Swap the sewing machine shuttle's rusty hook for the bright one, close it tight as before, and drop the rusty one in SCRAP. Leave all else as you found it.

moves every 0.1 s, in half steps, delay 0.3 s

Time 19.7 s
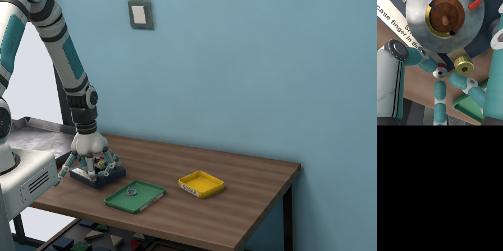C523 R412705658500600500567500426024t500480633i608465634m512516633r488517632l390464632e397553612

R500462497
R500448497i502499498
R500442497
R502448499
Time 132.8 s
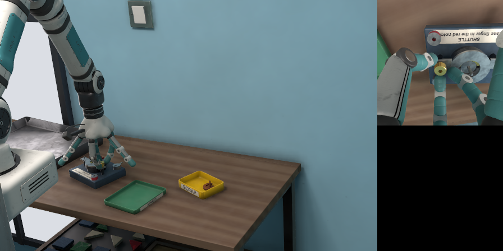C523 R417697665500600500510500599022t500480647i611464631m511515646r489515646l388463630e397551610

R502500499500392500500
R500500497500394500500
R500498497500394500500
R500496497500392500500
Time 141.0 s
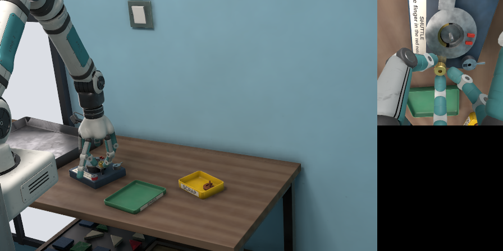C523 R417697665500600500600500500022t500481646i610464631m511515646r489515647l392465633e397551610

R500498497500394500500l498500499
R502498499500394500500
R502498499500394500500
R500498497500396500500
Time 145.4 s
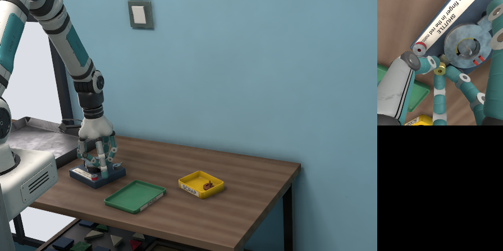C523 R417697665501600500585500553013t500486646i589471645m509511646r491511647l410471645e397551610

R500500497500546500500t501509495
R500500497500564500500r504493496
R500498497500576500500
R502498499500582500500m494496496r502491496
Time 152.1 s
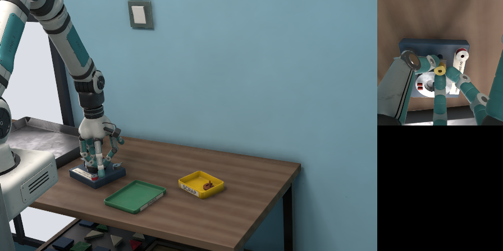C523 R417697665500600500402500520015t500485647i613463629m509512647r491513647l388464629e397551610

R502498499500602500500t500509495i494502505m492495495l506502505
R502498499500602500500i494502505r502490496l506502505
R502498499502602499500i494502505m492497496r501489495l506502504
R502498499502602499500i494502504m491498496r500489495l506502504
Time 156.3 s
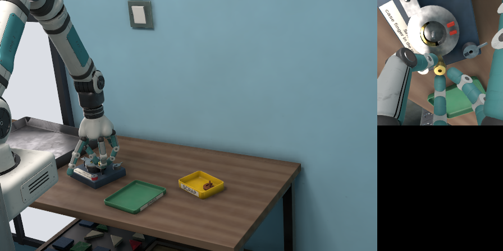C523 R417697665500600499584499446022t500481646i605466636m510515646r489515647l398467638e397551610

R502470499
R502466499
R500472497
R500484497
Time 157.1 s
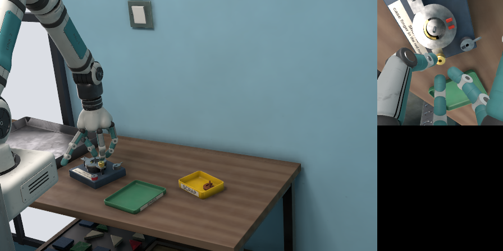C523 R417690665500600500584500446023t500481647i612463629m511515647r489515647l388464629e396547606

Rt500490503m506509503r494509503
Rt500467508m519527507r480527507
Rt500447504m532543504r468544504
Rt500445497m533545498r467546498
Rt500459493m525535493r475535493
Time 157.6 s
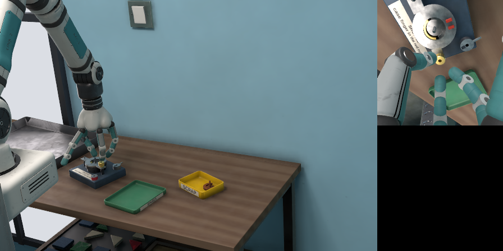C523 R417690665500600499584499446033t500475648i612463629m514520649r486519648l388464629e396547606

Rt500478494
hold
hold
Rm501501499
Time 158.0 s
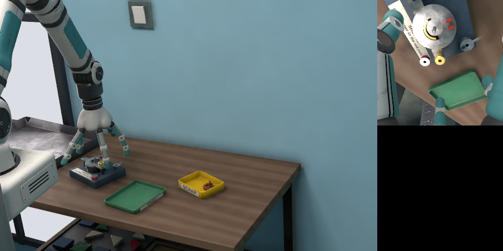C523 R417690665500600499584499446153t500414648i612463629m549568649r451568649l388464629e396547606

R500498497t500506500m500499500r501499500
R499496496t500511500m497496500r503496500
R498496494501502502500t500513500m495493500r505493500
R496498493t500510500m494492500r506492500
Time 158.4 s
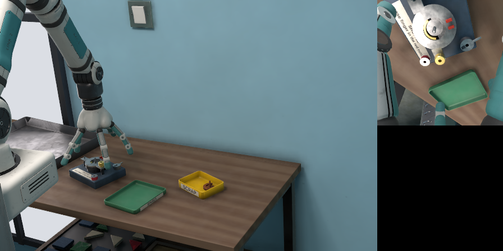C523 R417690665500600499584499446158t500409646i612463629m552573647r447573647l388464629e396547606

R497498490500502500500t500507500m494492500r506492500
R497498490500504500500t500505500m494492500r506492500
R497500490500506500500t500504500m494492500r506491500
R495500488500506500500t500505500m494492500r506491500
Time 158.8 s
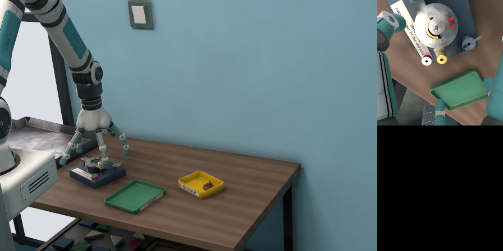C523 R416690665500600500584500445141t500424647i612463629m547564647r454564647l388464629e396547605

R493502488500506500500t500506500m494492500r506491500
R493504488500506500500t500507500m494492500r506491500
R493506488500506500500t500507500m494491500r506491500
R495506488500508500500t500507500m494491500r507491500
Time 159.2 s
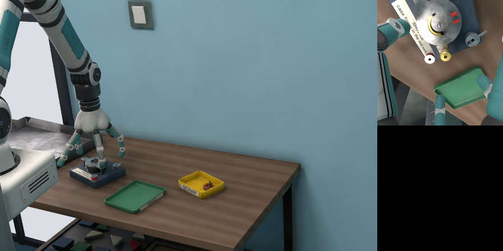C523 R415690663500600500582500442121t500430647i612463629m540555647r461554647l388464629e395546605

R495508488500506500500t500507500m494491500r507491500
R495512488500506500500t500508500m493491500r507491500
R494512489t500508500m493491498r507490496
R495512491502504499500t500509499m493490493r507490491
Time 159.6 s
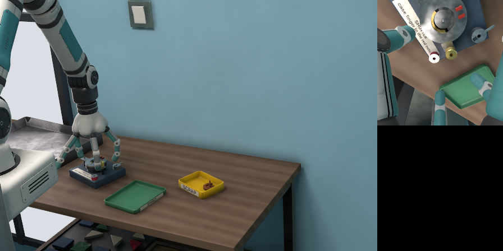C523 R414692661500600500578500438098t500439647i612463629m533545647r468544647l388464629e395546605

R496510493t500510500m493490490r507491489
R498510494t500510497m494491488r506492489
R499510493t500511494m494492492r506492494
R501508494t500511490m494492495r506491497
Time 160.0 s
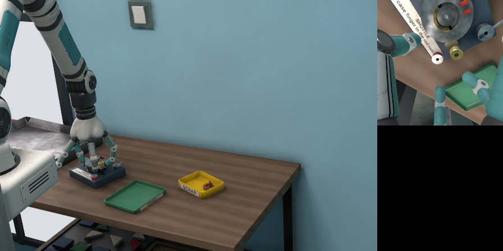C523 R412695659501600500576499435071t500449646i612463629m524533643r477531641l388464629e395547606

R499506496501502502500t500511489m494491498r506492499
R499504496t500510492m496495499r504495499
R499504496t500509496m497496500
R500504497t500508499r501499500
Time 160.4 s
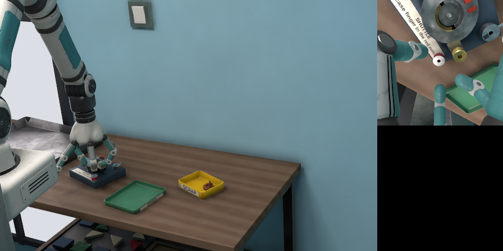C523 R412697658501600500576500435045t500463639i612463629m517523633r484522633l388464629e395548607

Rt500506500
Rt500505500
hold
hold
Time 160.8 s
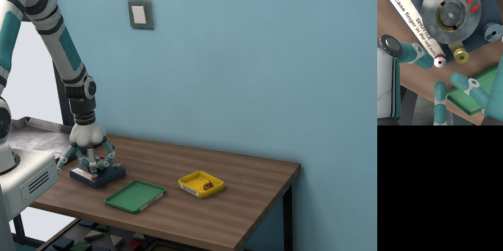C523 R412698658500600500576500435031t500474633i612463629m513518633r487518633l388464629e395548607

hold
R502516496
R501530494
R502534496
R502526499500500500500
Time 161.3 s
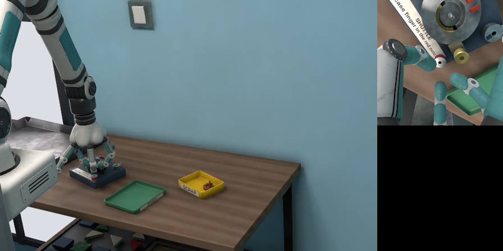C523 R412698658500600500576500435028t500478633i612463629m513518633r487518633l388464629e395548607

R500514497
hold
hold
hold
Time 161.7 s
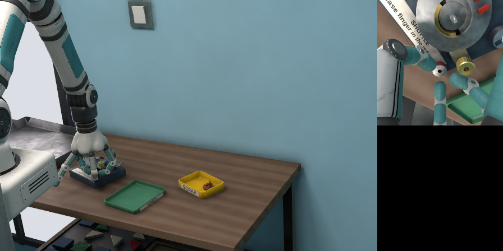C523 R412705658500600500576500435028t500478633i612463629m513518633r487518633l388464629e397552611

Rt500502500m499498500r501498500
Rt500505500m497496500r503496500
Rm497496500r503496500
Rt500505500m497496500r503495500
Rt500505500m497496500r503495500
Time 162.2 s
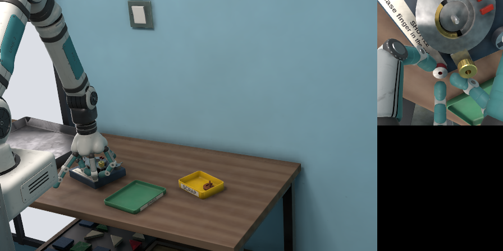C523 R412706657500600500576500435027t500479633i612463629m513517633r488518633l388464629e397553612

Rt500501499m499499499r501499499
Rt500503497i498501502m498497497r502498497l502500502
Ri495502505r502498497l503501503
Rt500504498i494502505m498497498r502497498l505501504
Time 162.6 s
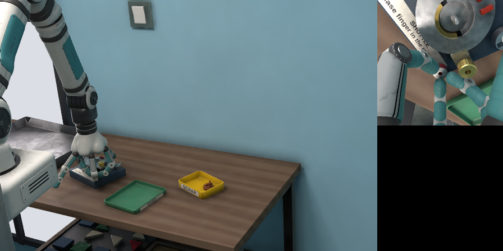C523 R412705657500600500576500435016t500485633i612463629m510513633r491513633l388464629e397553612

Rt500505498i494502505m497496498l506502505
Rt500505497i495501504l506502505
Rt500505496i494502505m497495497r503496497l506502505
Rt500506496i494502504m496495496r503495496l506502504
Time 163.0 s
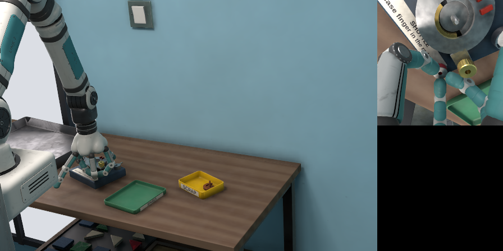C523 R412705657500600500576500435015t500485632i609465633m509513632r491512632l390464632e397553612

R500498497i496501503m496494496r504495496l506502504
R500488497t500507495l506502504
R502478499i496501502l507502504
R502468499i497501502m496494495l507502504
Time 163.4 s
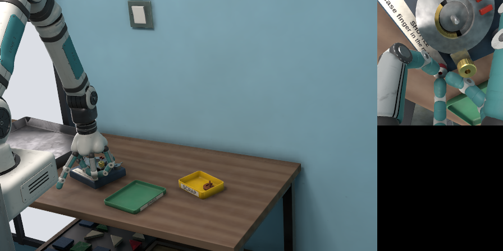C523 R412705657500600500576500435015t500485633i602467638m509513633r491512633l397467637e397553612

R500464500i497501502l507502504
R500462513500506500500i496501502l506502503
R500460531500514500500i498501501
R497468557500522500500
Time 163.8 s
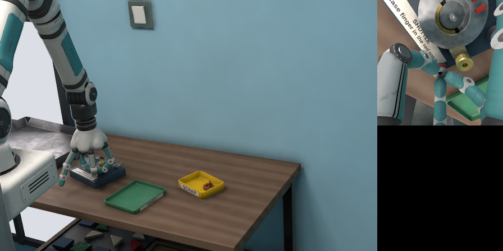C523 R412701658500600500576500435014t500485633i598468641m509512633r491512633l405469642e396550609

R496480573500528500500i498501501
R497492565498522501500
R497498544500512500500
R498500520i497501501
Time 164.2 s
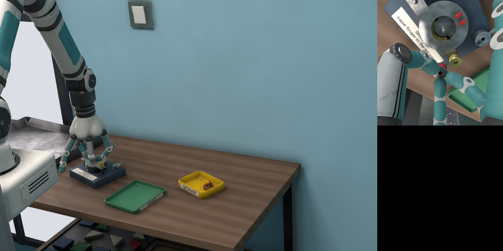C523 R411694665500600500569500428014t500485633i595469642m509512633r491512633l411471645e394548608

R501498504
Ri497501501
hold
R500498497
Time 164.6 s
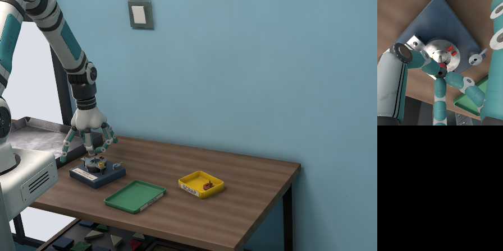C523 R411693675500600499561499420014t500485633i593470644m509512633r491512633l411471645e393552612

hold
R500500497
R500508497503500500500
R500514497
R500516497
R502516499502500499500
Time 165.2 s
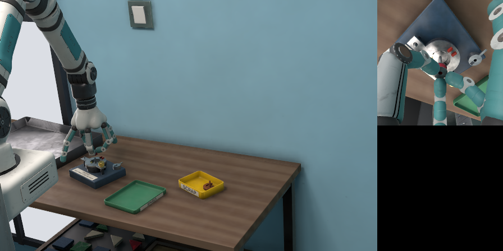C523 R411693675500600500561500421014t500485633i590471645m509512633r491512633l411471645e393552612

R502516499
R502516499
R503514497
R503512497
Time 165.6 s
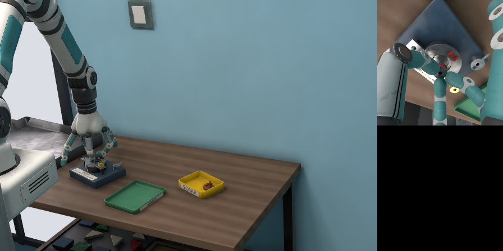C523 R411697675501600501561500421014t500485633i590471645m509512633r491512633l411471645e394554614

R502508496
hold
hold
hold
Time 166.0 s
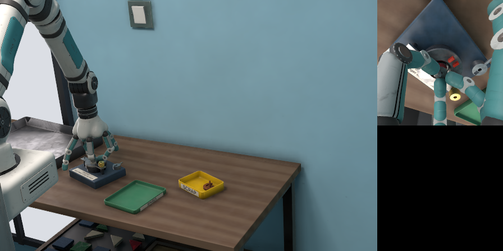C523 R411700675501600501561500421014t500485633i590471645m509512633r491512633l411471645e394556616

Rt500505496m497495496r502496497
Rt500502499m499498499r501499499
Rt500499500m500501500r500501500
hold
Rt500498500m501501500r499501500
Rm501502500r499501500
Rt500496500m502503500r497503500
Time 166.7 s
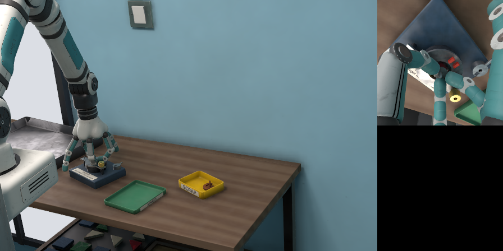C523 R411701675501600501561501421015t500485633i590471645m509512633r491512633l411471645e394556616

Ri510497495m502503500l490497495
Ri516495491l484495491
Ri515495490l484495490
Ri511496492l488496491
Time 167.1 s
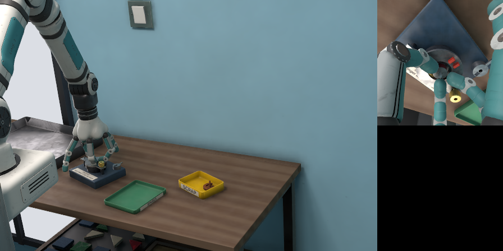C523 R411701675501600501561500421020t500482633i590471645m510515633r490514633l411471645e394556616

Rl491497492
Ri505498496l493498494
Ri504499497
Ri504499496
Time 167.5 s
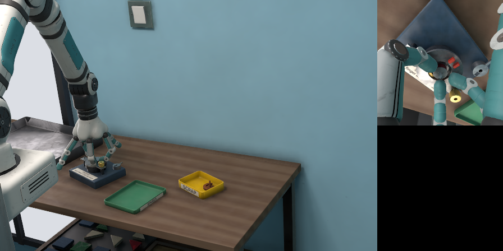C523 R411701675501600501561500421024t500480633i606466636m512516633r488516633l393465634e394556616

R502496499t500498500i504499496m501501500r499501500
R502490499t500495500m503504500r497504500
R503482497
R516472494r498503500
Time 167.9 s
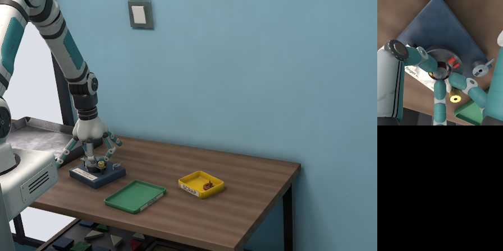C523 R411701675501600501561500421024t500480633i610464632m512516633r488516633l388464629e394556616

R535468495498502501500m501501500
R559482493
R572504490498500501500
R560518492
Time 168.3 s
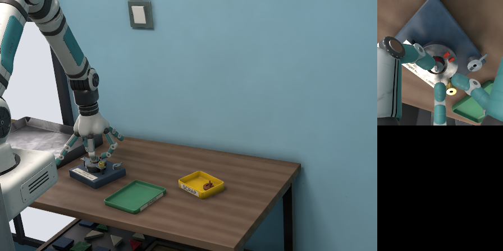C523 R413697675501600501561500420033t500475633i613463629m514520633r486520633l388464629e394554614

R537522495
R516512494
R505502496
hold
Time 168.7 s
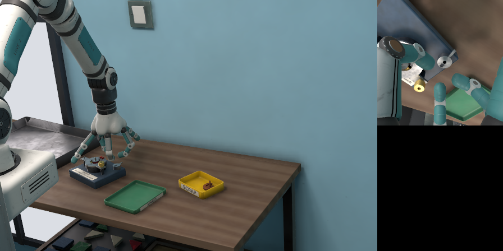C523 R426698674500600500560500420034t500475633i613463629m514520633r485520633l388464629e401556613

hold
hold
R500514497500502500500
R499530496500504500500
R499534496500504500500
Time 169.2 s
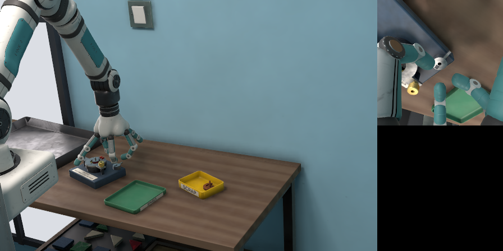C523 R427699673500600500560500420034t500475633i613463629m514520633r485520633l388464629e402557614

R499526496
R500514497
hold
hold
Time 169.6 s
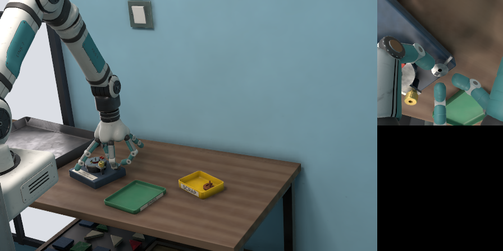C523 R427704673500600500559500419034t500475633i613463629m514520633r485520633l388464629e403560616

hold
Rt500504500m498497500r502497500
Rt500507500m496494500r504494500
Rt500508500m497496500r504494500
Rt500505500m497495500r503496500
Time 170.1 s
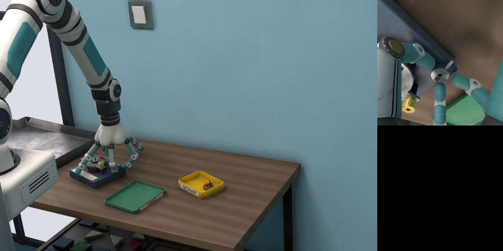C523 R427706673500600500558500419034t500475633i613463629m514520633r485520633l388464629e404561617

Rm497495500r503496500
Rt500502497i499501502m498497497r502497497l501500501
Rt500506495i495502505m496495495r504495495l506502505
Rt500508493i494502505m496495494r504494494
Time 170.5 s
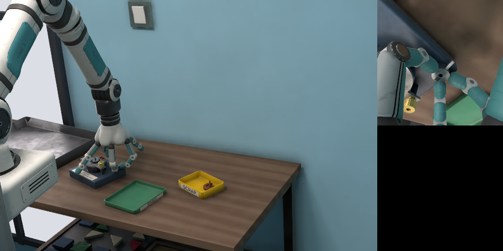C523 R427706673500600500558500419021t500482633i613463629m511516633r489515633l388464629e404561617

Rt500506496i492502507m497496497r503496497l506502505
Ri493502505l506502505
Ri495501503l506502505
Ri497501502l506502504
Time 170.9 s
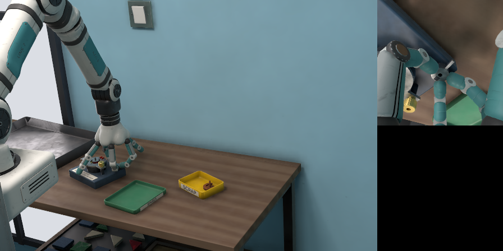C523 R427706673500600500558500419018t500483632i609465633m510514632r490514632l392465633e404561617

Ri494502504l506502504
R500494497i494502504m498496497r502496497l507502504
R500484497l507502504
R500474497t500506496r503496497l507502504
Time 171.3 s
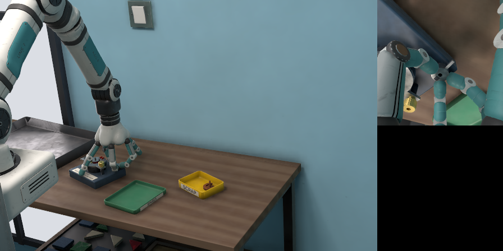C523 R427706673500600500558500419018t500483632i601467639m510514632r490514632l398467638e404561617

R502468499t500505496i498501501r502496497l506502503
R494462499500502500500l505502503
R480458501500506500500
R459462503500510500500i498501501
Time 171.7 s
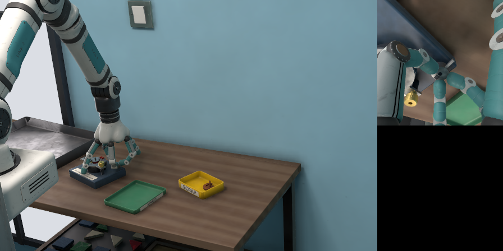C523 R427704673500600500558500419018t500483632i595469643m510514632r490513632l406469642e403560616

R437472505500516500500
R435482507500516500500
R450490505500510500500
R470496501i498500501
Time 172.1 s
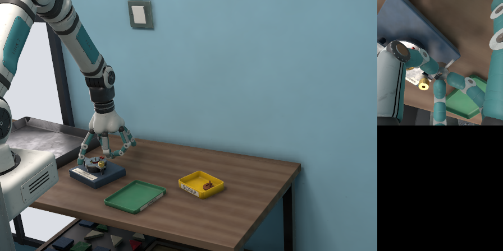C523 R422696674500600500555500417018t500483632i593470643m510514632r490513632l410471645e399554613

R489498499500502503500
hold
hold
R500498497
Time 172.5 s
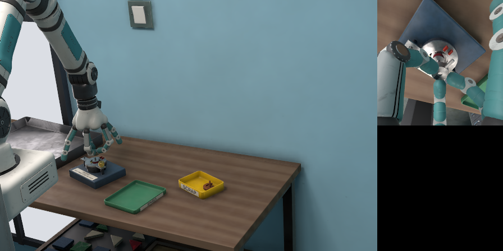C523 R411693675501600500548500412018t500483632i592470644m510514632r490513632l410471645e393552612

hold
hold
R502508499500496500500
R502516499498494501500
R500518497
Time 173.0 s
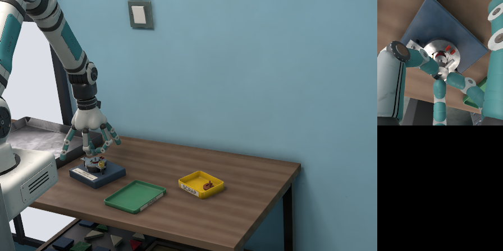C523 R411693675499600500548500412018t500483632i591470645m510514632r490513632l411471645e393552612

R502516496
R502516496
R500514497
R502514499
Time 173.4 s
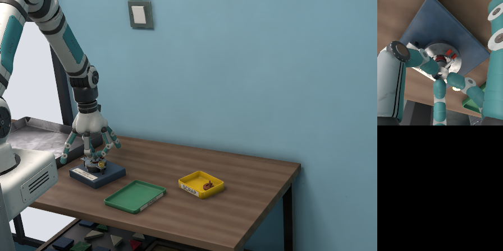C523 R411697675499600499550500413018t500483632i591470645m510514632r490513632l411471645e394554614

R500516497t500506496m498495497r503495496
Rt500507496m497495497r504495496
R500504497t500508495m496494496r504494495
hold
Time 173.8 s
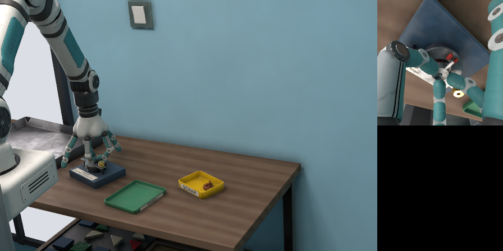C523 R411700675499600499550500413019t500483631i591470645m510514632r489513632l411471645e395556616

hold
R500498497
hold
hold
hold
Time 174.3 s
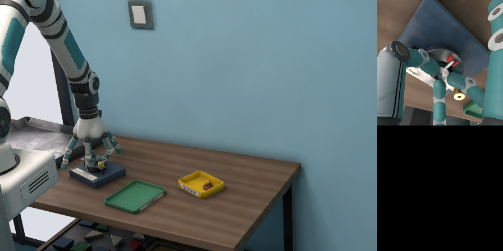C523 R411701675499600499550500413018t500483632i591470645m510514632r489513632l411471645e395557616

Rt500505497m498496498r503497498
R500500497t500501500m500499500r501499500
R500502497t500499500m500501500r500501500
Rm500501500r499501500
Rt500498500m501501500
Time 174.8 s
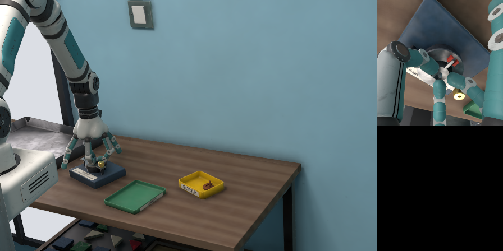C523 R411701675499600499550500413018t500483632i591470645m511514632r489513632l411471645e395557616

Rt500499500
R502496499
R502488499502500499500
R502482499503500497500
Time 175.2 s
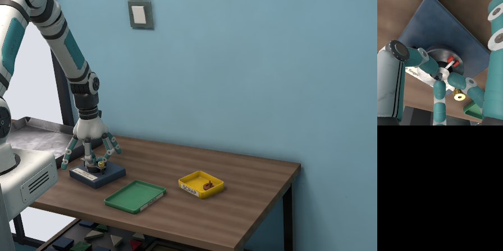C523 R411701675499600499550499413021t500481632i591470645m511515632r489514632l411471645e395557616

Rt500499500i509497495m500501500r500501500l490497495
Ri513496492l484495490
Rt500499501i513496492l484495489
Ri510497493r500501501
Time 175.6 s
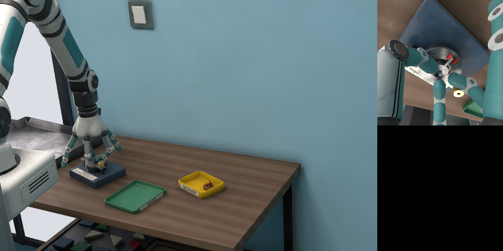C523 R411699675500600500550500413022t500481632i591470645m512515632r489514632l410471645e394556615

Rt500502501i511497491m499498501r501499501l490496491
Rt500505500m497497500r503497500
Rt500505500m497496500r503496500
Rt500505500m497496500r503496500
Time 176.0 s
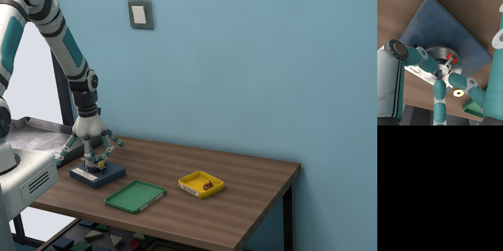C523 R411699675500600500550500413023t500480633i606465636m512516632r489515632l394466635e394555615

Rt500504500m497496500r503496500
Rt500504497m498497497r502497497l501501501
Rt500501500m500499500r500499500l499500500
Rt500503498m498498498r502498498l500500501
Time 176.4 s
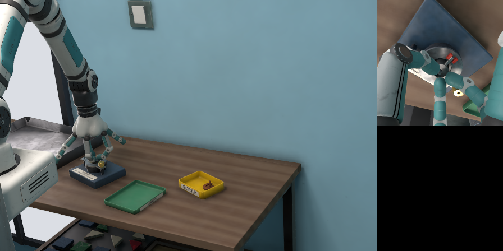C523 R411699675500600500550500413013t500486633i612464630m509512633r492512633l388463629e394555615

Rt500507495i498501502m495494496r505494496l503501503
Rt500512490i494502505m492490491r508490491l506502505
R500500497t500498502i501499499m500502501r500502501l499500499
R500504497t500495505m500503503r500504503l497499498
R500508497l492498493
